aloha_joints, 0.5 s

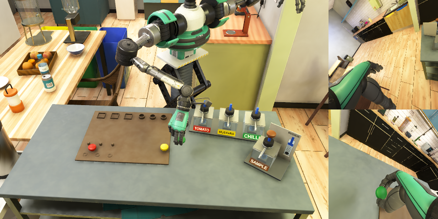R joints 103 76 -118 101 50 -75 99, 475 -479 107, 0 0 -100, 45 -89 0, 29, tips 14 23 124, 23 68 126, 6 67 125, -10 40 58, -21 40 53. L joints 110 86 -61 108 92 -100 22, 380 399 464, 0 0 -100, -100 0 0, 96, tips 15 12 123, 21 -106 124, 4 -106 125, -13 -107 122, -28 -104 102. Torso joints 337. Base. Camera 1083 -1080 985, -59 49 -64, 65 76 -1
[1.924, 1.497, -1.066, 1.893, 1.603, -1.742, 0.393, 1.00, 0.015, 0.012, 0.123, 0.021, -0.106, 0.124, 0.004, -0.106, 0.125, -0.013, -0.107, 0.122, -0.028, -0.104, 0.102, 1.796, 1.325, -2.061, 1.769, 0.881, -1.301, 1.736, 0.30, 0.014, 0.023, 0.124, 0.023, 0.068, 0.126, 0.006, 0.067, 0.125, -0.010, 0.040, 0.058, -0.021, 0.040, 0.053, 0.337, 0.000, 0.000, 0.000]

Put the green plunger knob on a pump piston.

[1.926, 1.496, -1.065, 1.890, 1.603, -1.744, 0.392, 1.00, 0.015, 0.012, 0.123, 0.021, -0.106, 0.124, 0.004, -0.106, 0.125, -0.013, -0.107, 0.122, -0.028, -0.104, 0.102, 1.816, 1.093, -1.978, 1.813, 0.962, -1.412, 1.753, 0.15, 0.020, 0.067, 0.104, 0.021, 0.044, 0.117, 0.005, 0.046, 0.115, -0.011, 0.042, 0.056, -0.021, 0.041, 0.051, 0.337, 0.000, 0.000, 0.000]
